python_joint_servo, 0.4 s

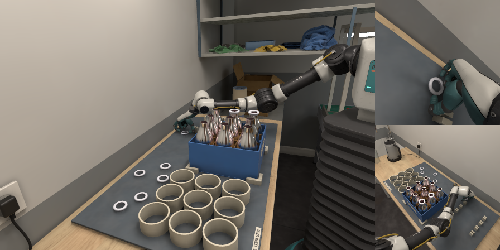R joints 35 42 51 15 -60 31, 496 -674 920, 0 0 -100, 62 -78 -1, 32, tips 16 14 108, 15 80 109, 6 43 74, -10 40 66, -21 39 60. Torso joints 405. Base. Camera 1008 361 1409, -43 -83 -36, -88 47 -5
arm.servo_j([0.606, 0.729, 0.887, 0.266, -1.049, 0.545])
arm.gripper.move(0.032)
arm.move_thumb(0.016, 0.014, 0.108)
arm.move_index(0.015, 0.080, 0.109)
arm.move_middle(0.006, 0.043, 0.074)
arm.move_ring(-0.010, 0.040, 0.066)
arm.move_little(-0.021, 0.039, 0.060)
torso.move(0.405)
base.move(0.000, 0.000, 0.000)

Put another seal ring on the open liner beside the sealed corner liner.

arm.servo_j([0.611, 0.716, 0.851, 0.254, -1.016, 0.543])
arm.move_thumb(0.015, 0.014, 0.108)
arm.move_ring(-0.010, 0.041, 0.065)
